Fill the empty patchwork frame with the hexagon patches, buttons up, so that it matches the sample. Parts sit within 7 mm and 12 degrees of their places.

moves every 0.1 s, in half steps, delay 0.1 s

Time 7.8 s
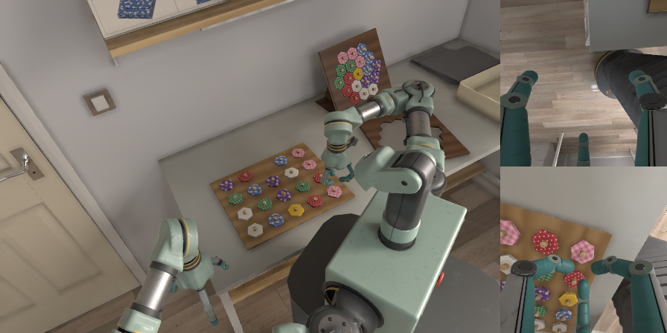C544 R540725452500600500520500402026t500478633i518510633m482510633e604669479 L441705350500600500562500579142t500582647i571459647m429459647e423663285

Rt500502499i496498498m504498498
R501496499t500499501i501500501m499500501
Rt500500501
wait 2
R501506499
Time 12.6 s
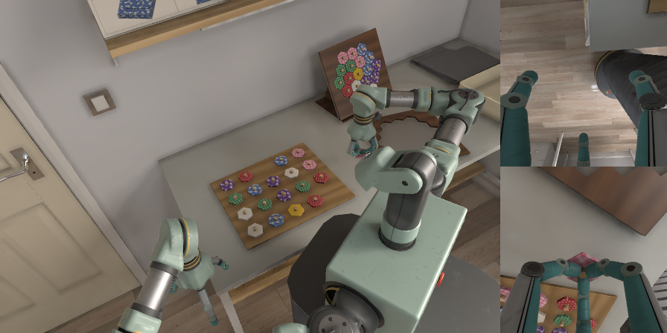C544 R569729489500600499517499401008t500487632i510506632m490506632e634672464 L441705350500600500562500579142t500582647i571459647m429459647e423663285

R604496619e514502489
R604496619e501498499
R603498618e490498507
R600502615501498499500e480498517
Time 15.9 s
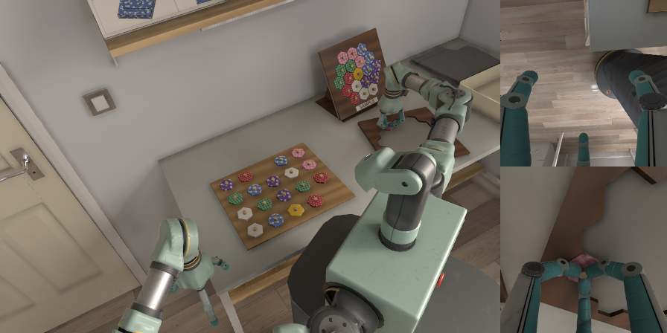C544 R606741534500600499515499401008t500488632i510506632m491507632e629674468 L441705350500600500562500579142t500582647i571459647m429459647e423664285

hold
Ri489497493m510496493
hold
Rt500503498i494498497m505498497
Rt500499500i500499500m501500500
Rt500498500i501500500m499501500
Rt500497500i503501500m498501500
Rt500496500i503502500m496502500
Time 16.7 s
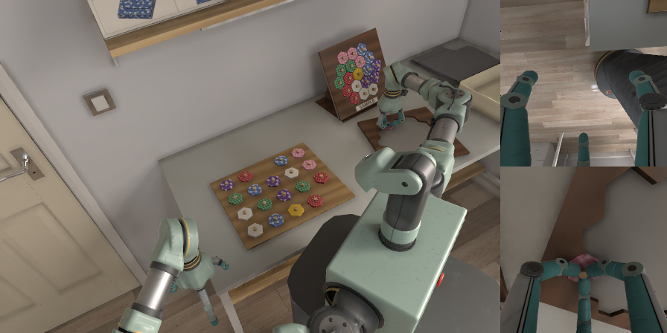C544 R606741534500600500515500401011t500486632i511507632m490507632e629674468 L441705350500600500562500579142t500582647i571459647m429459647e423664285

Rt500494500i506503500m494503500
Rt500494501i506504501m493503501
Rt500495501i506503501m493503501
Rt500496501i505503501
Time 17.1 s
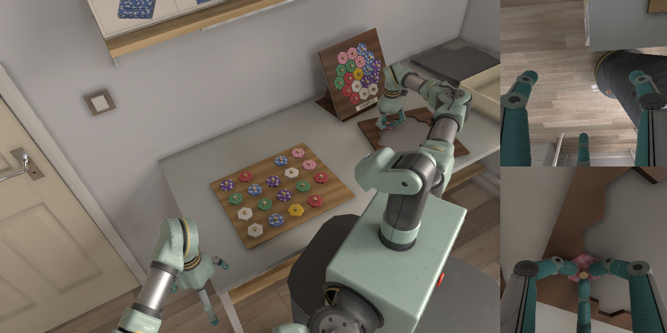C544 R606741534500600500515500401022t500480632i516509632m484510632e629674468 L441705351500600500562500579142t500582647i571459647m429459647e423664285

Rt500497501i504502501m496502501
R500496497
Rt500501500i500499500m500499500
R500494497t500505499i495497498m505497498
R501492499t500508497i490495495m510495495
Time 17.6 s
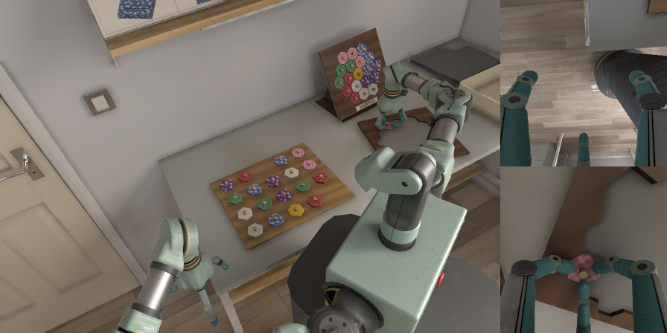C544 R606741534500600500515500401028t500478632i519511632m481511632e629674468 L441705351500600500562500579142t500582647i571459647m429459647e423664285

R501484499t500508496i490494494m510494494
R500474497i493496496m507496496
R490460493t500495503i506503504m494503504
R472448486500496500500i508505506m492505506
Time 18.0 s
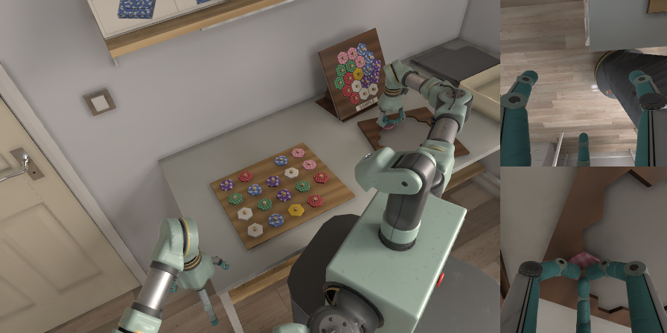C544 R606738534500600500515500401009t500486629i510506627m490506627e629673468 L441705351500600500562500579142t500582647i571459647m429459647e423664285

R442444479500492500500t500494504
R411452468500488500500t500498501i503502502m497502502
R382466460500484500500
R365480454500482500500
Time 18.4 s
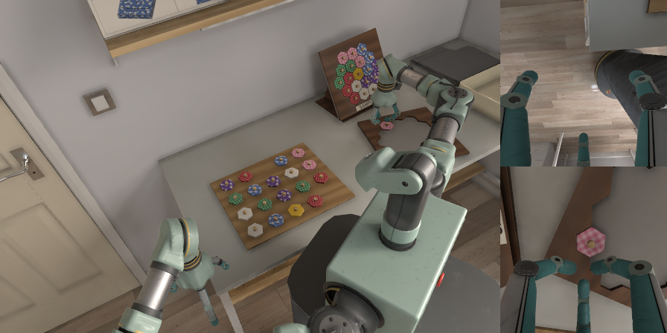C544 R596730531500600500519500402025t500480633i518510633m482510633e629672468 L441705350500600500562500579142t500582647i571459647m429459647e424664285

R357490452500482500500
R354496449500482500500e444494532 Le500502503
R354498449500480500500
R354496449500480500500
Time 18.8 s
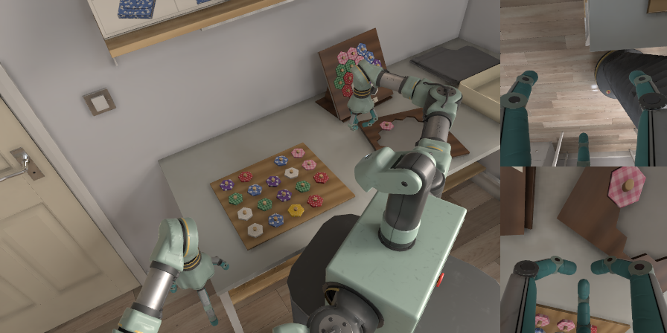C544 R572729523501600500530500405025t500480632i518510633m482510633e622672472 L441705351500600500562500579142t500582647i571459647m429459647e423664285

R354496449500480500500
R353496447500482503500
R353496447500480503500
R353496447500480503500
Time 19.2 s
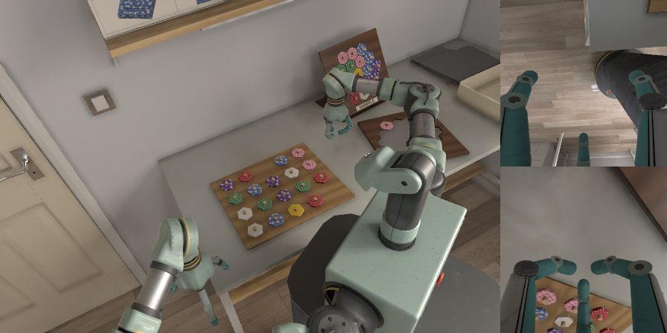C544 R547729515500600500540500409025t500480632i518510633m482510633e609672478 L441705351500600500562500579142t500582647i571459647m429459647e423664285

R354498449500480500500
R353498450500482500500
R355498450500482500500
R360496452500482500500
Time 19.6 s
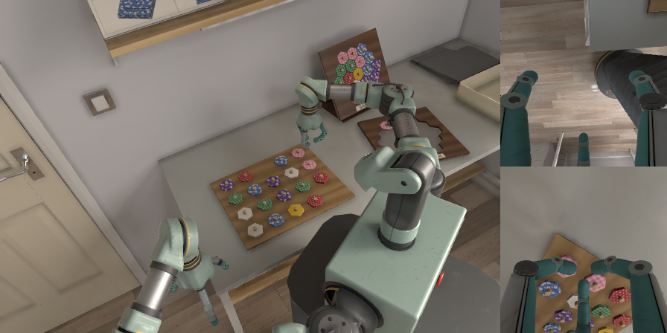C544 R522729506500600500551500414025t500480632i518510633m482510633e591672482 L441705351500600500562500579142t500582647i571459647m429459647e423664285

R375496456500482500500
R394498463501486501500
R421500469501490501500
R448500479501494501500
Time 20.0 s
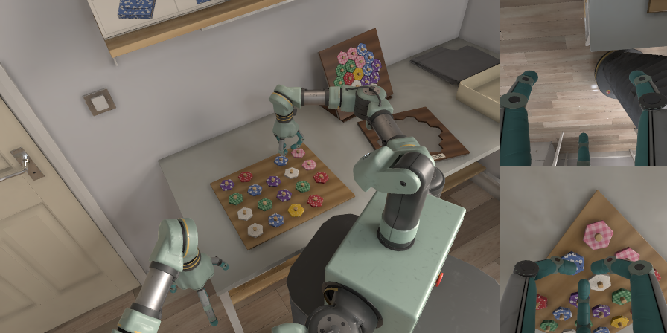C544 R501729499501600500559500419025t500480632i518510633m482510633e571672482 L440705350500600500562500579142t500582647i571459647m429459647e423664285

R472498489499496501500
hold
R497498497
hold
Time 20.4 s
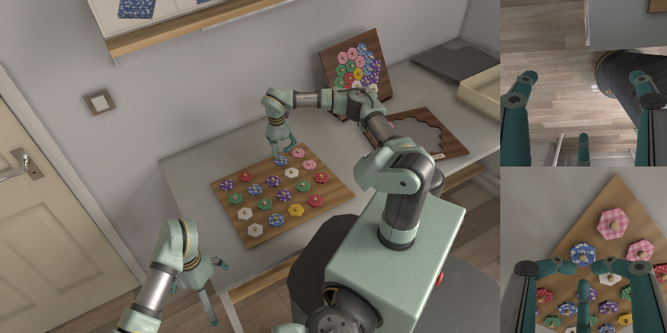C544 R496729498500600499561499420025t500480632i518510633m482510633e565672482 L441705350500600500562500579142t500582647i571459647m429459647e423664285

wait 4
R503496500
R504498501
hold
hold
hold
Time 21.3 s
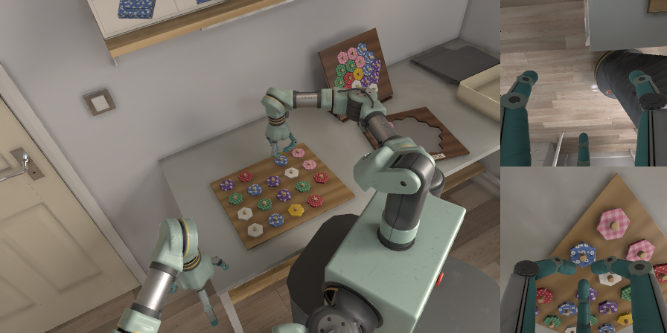C544 R496730498500600499561500420025t500480632i518510633m482510633e565672482 L441705350500600500562500579142t500582647i571459647m429459647e423664285

hold
R501508499
R501522499
R503536500
R503540500
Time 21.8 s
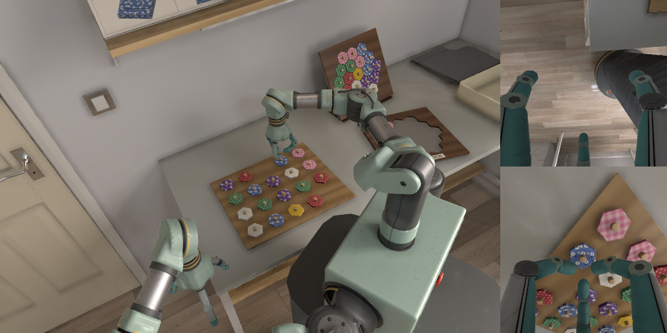C544 R496731498500600499561500420025t500480632i518510633m482510633e565673482 L441705350500600500562500579142t500582647i571459647m429459647e423664285

R501538499
R501530499
R501522499
R501514499
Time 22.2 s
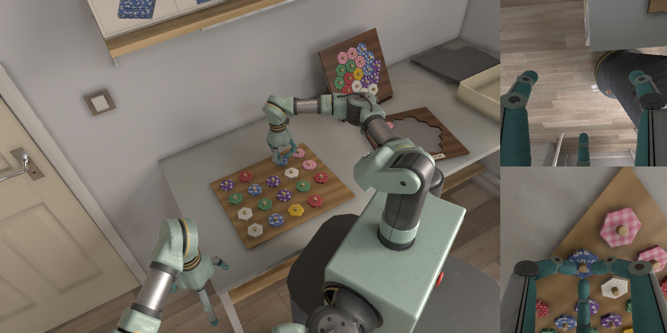C544 R496738498500600499561499420025t500480632i518510633m482510633e565677482 L441705350500600500562500579142t500582647i571459647m429459647e423664285

hold
hold
hold
R501498499
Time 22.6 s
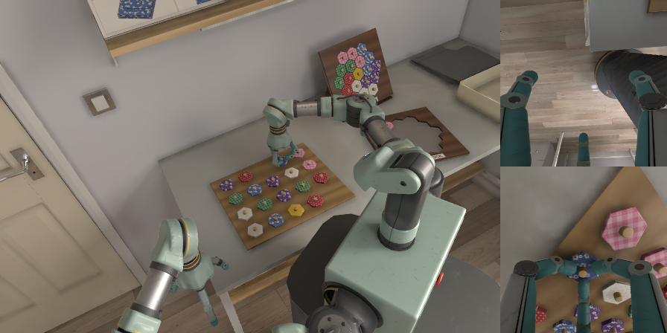C544 R496740498500600499561500420025t500480632i518510633m482510633e565678482 L441705350500600500562500579142t500582647i571459647m429459647e423664285

hold
hold
Rt500506500i495497500m505497500
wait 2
Rt500504500i495497499m505497499
Ri495497500m505497500
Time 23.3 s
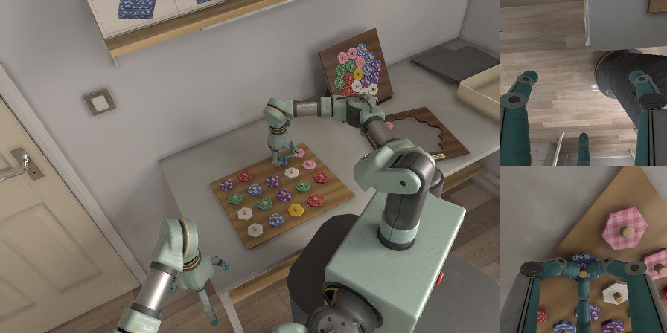C544 R496740498500600499561500420015t500485632i513508633m487508633e565678482 L441705350500600500562500579142t500582647i571459647m429459647e423664285

Rt500504500
Rt500501499i498499498m502499498
Rt500503496i494497494m506497494
Rt500506494i490495491m510494491
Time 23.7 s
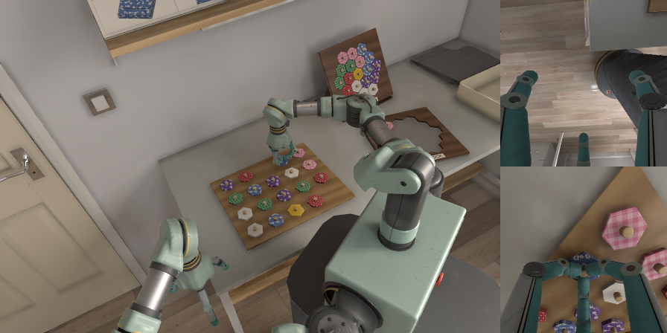C544 R496740498500600499561500420009t500488633i511506634m489506634e565678482 L441705350500600500562500579142t500582647i571459647m429459647e423664285

Rt500507495i490495492m510494492
R501488499i491495493
R501474499
R513458501
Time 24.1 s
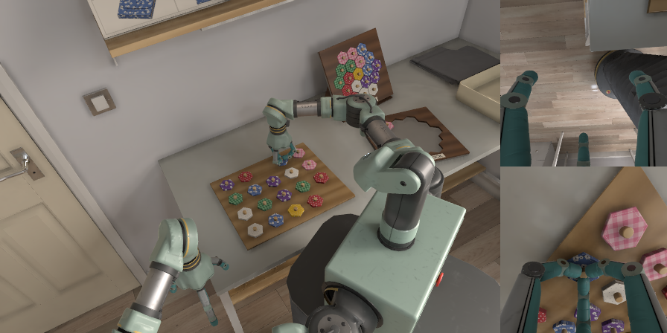C544 R496740498500600499561499420008t500488631i510506632m490506632e565678482 L441705350500600500562500579142t500582647i571459647m429459647e423664285

R531446505500502500500
R561446515501506501500
R589454523500510500500
R618468532500512500500
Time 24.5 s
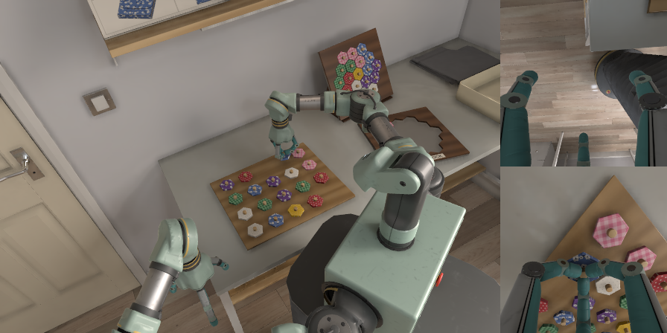C544 R500733499500600500560500420008t500488631i510506632m490506632e569674482 L440705350500600500562500579142t500582647i571459647m429459647e423664285

R635482537500512500500
R646492540500514500500
R650498541500514500500
R650498541499514499500
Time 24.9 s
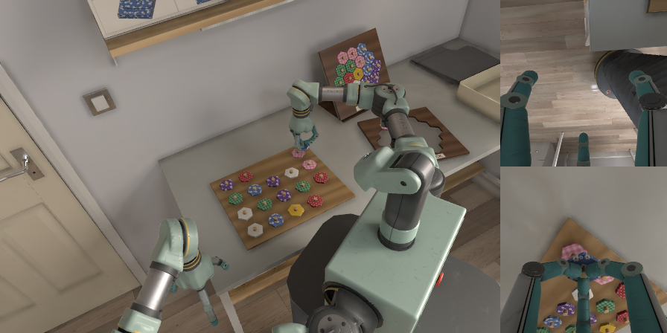C544 R521729505499600500554500416008t500488631i510506632m490506632e588672482 L441705350500600500562500579142t500582647i571459647m429459647e423664285

R649498540499514499500
R649496540501514499500
R649498540501514499500
R649498540501514499500
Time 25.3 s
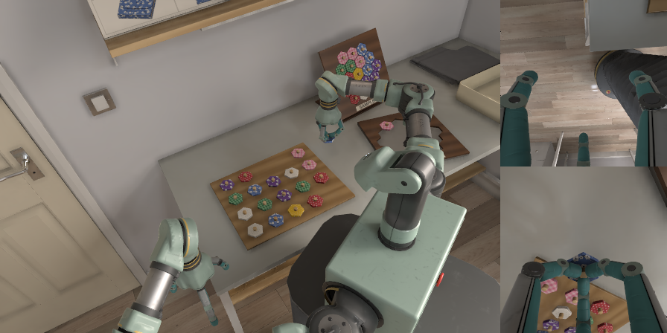C544 R546729513500600499547500412008t500488631i510506632m490506632e608672478 L441705350500600500562500579142t500582647i571459647m429459647e423664285

R649498540500514500500
R649496540500514500500
R649496540500514500500
R649496540501514499500
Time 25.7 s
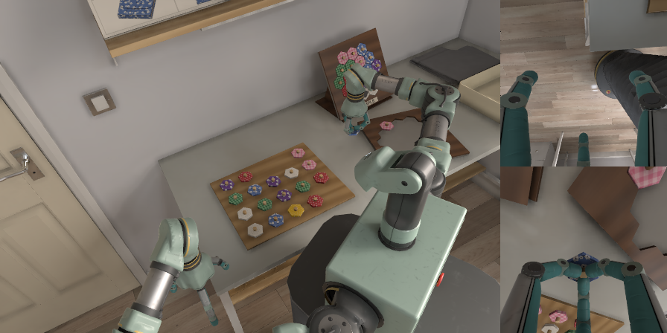C544 R571729520499600500539500408008t500488631i510506632m490506632e623672472 L441705351500600500562500579142t500582647i571459647m429459647e423664285

R647496541501514499500
R647496541501514499500
R646496540500514500500
R646500537500514500500
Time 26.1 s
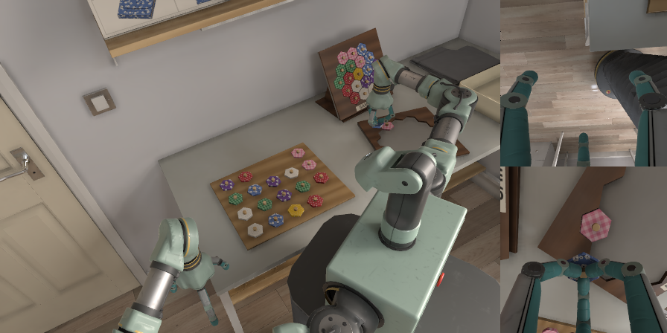C544 R596729528500600500532500405008t500488631i510506632m490506632e631672466 L441705351500600500562500579142t500582647i571459647m429459647e423664285

R640504537501514499500
R629512534501512499500
R609518529501510499500
R582522519501508499500
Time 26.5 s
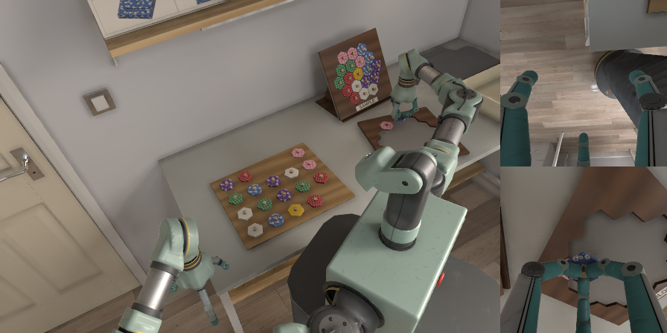C544 R620730534499600500524500403008t500488631i510506632m490506632e633672465 L441705351500600500562500579142t500582647i571459647m429459647e423664285

R555520512
R530512507501504499500
hold
hold
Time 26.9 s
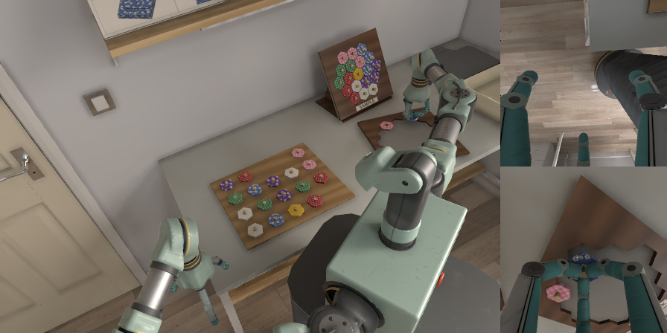C544 R631734538500600500520500402008t500488631i510506632m490506632e630672467 L441705351500600500562500579142t500582647i571459647m429459647e423664285

hold
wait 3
R499496496
hold
hold
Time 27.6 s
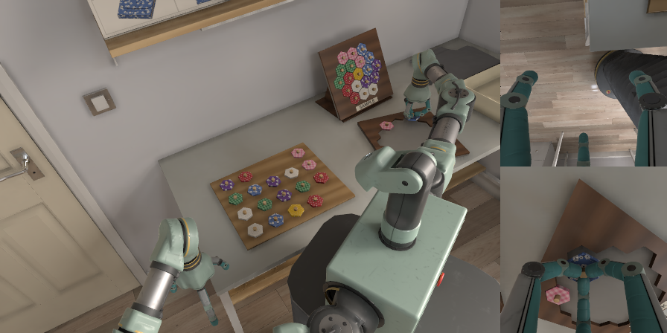C544 R631734538500600500520500402008t500488631i510506632m490506632e630673467 L441705351500600500562500579142t500582647i571459647m429459647e423664285

hold
R499504499500504500500
R497512500500510500500
R497518500
R499518499t500506497i491494493
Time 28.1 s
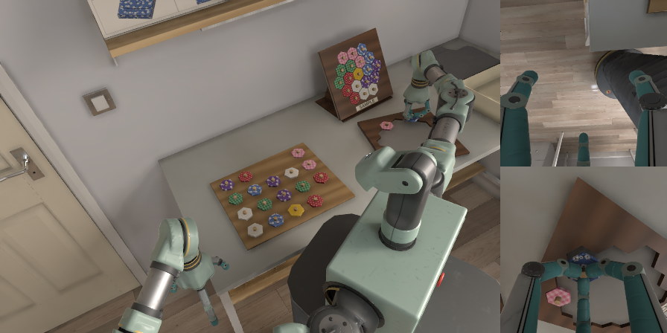C544 R631736538500600500517500401008t500488631i510506632m490506632e630673468 L441705351500600500562500579142t500582647i571459647m429459647e423664285

R500516497
R500514497
R501510499
R503506503
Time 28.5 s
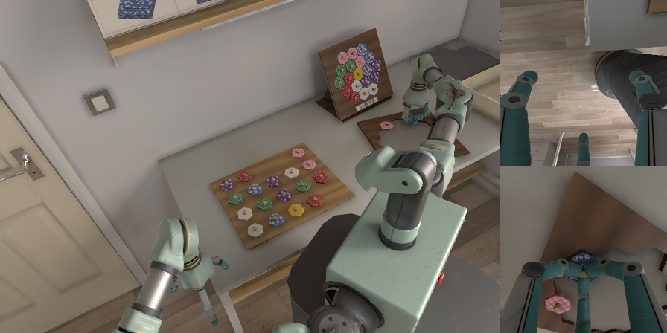C544 R631739538500600500515500401008t500488632i510505632m490506632e629673468 L441705351500600500562500579142t500582647i571459647m429459647e423664285

R501502504
R501500504
hold
hold
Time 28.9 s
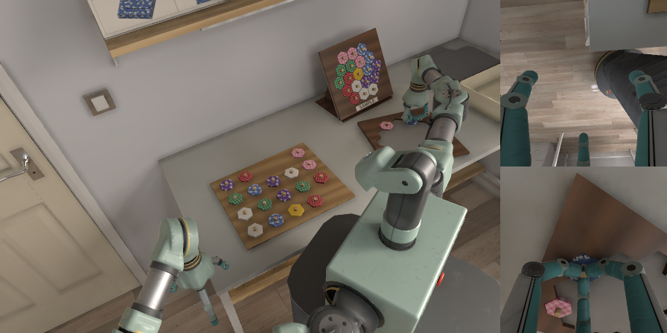C544 R631740539500600500515500401008t500488632i510505632m490506632e627674469 L441705351500600500562500579142t500582647i571459647m429459647e423664285

hold
Rt500504497i493496495m507495495
Rt500501499i497499498m503498498
Rt500499500i501500500m499500500
Rt500498500i502501500m498501500
Rt500497500i503501500m497502500
R500496497t500496500i504502500m497502500
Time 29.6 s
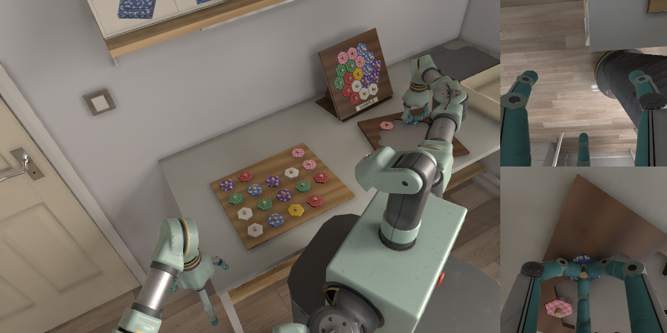C544 R631740539500600500515500401011t500487632i512506632m488507632e627674469 L441705351500600500562500579142t500582647i571459647m429459647e423664285

Rt500495500i505503500m495503500
Rt500496501
Ri502502501
hold
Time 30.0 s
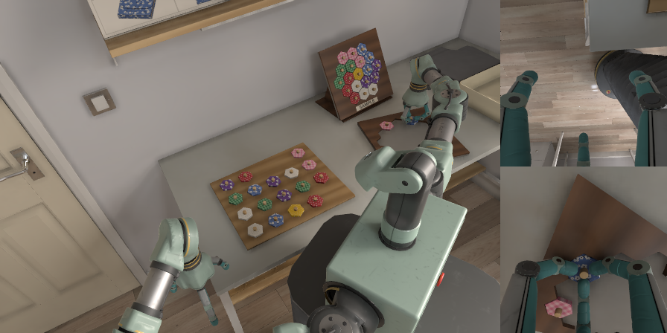C544 R631740539500600500515500401022t500481632i516509632m484509632e627674469 L441705351500600500562500579142t500582647i571459647m429459647e423664285

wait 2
R500494497
R500492497
R500488497
R500480497
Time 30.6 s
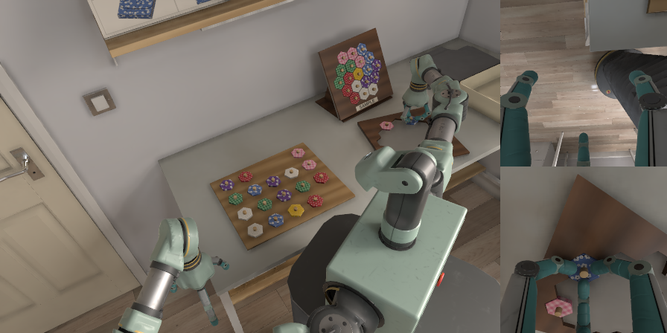C544 R631740539500600500515500401024t500481633i517510633m483510632e627674469 L441705351500600500562500579142t500582647i571459647m429459647e423664285

R497470494
R483456486500502500500
R463446472500504500500
R432448455500506500500
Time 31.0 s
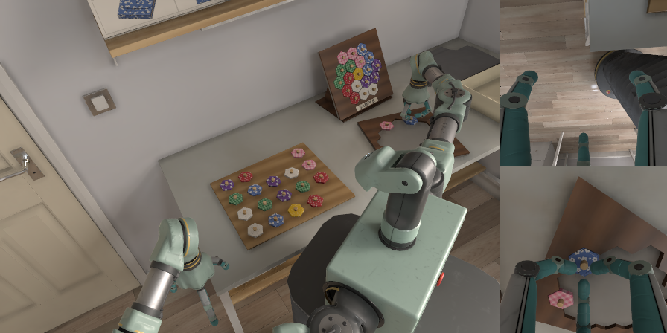C544 R630735539500600500515500401024t500481633i517510633m483510632e628673468 L441705351500600500562500579142t500582647i571459647m429459647e423664285

R406460438500508500500
R383476425500508500500
R372488416500510500500
R365494412499510501500
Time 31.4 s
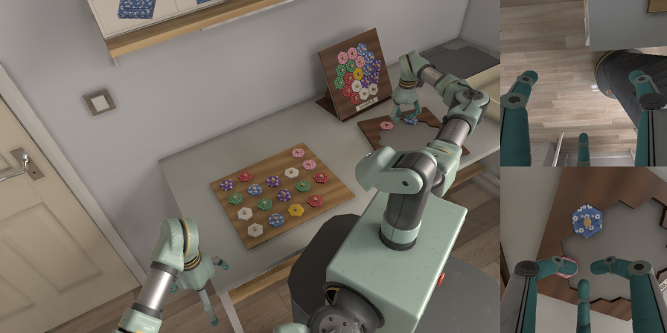C544 R614729529501600500511500401024t500481633i517510633m483510632e636671462 L441705350500600500562500579142t500582647i571459647m429459647e423664285

R364496411499510501500
R364498411499510501500
R364498411499510501500
R364498411499510501500
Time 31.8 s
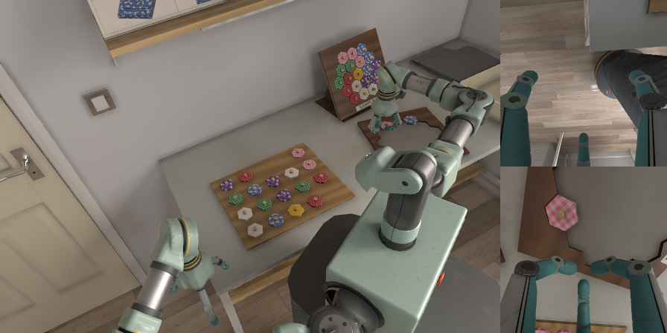C544 R592729514501600500505500400024t500481633i517510633m483510632e638671461 L441705351500600500562500579142t500582647i571459647m429459647e423664285

R364496411499512501500
R365496412499512501500
R365496412499512501500
R364498413499510501500e418504552 Le500500500
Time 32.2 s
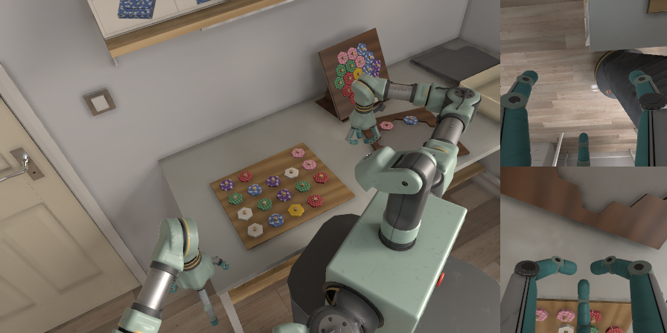C544 R569729500501600500498500400024t500481633i517510633m483510632e632671466 L441705351500600500562500579142t500582647i571459647m429459647e423664285

R364496413499510501500e406502556
R365496412500510500500e393500555
R365496412500512500500e383502553
R365498412500512500500
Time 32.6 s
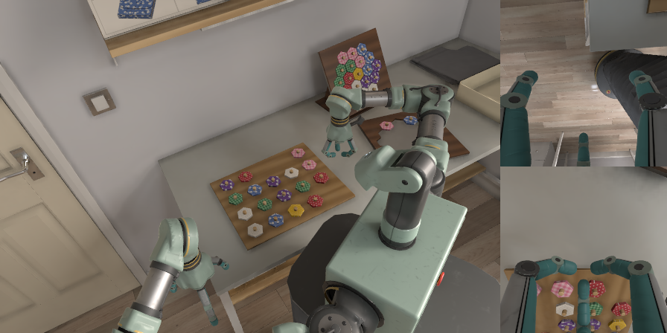C544 R546729485501600500492500400024t500481633i517510633m483510632e618672474 L441705351500600500562500579142t500582647i571459647m429459647e423663285

R365498412499512501500
R365496412500510503500
R366496413500510503500
R371498415501510501500
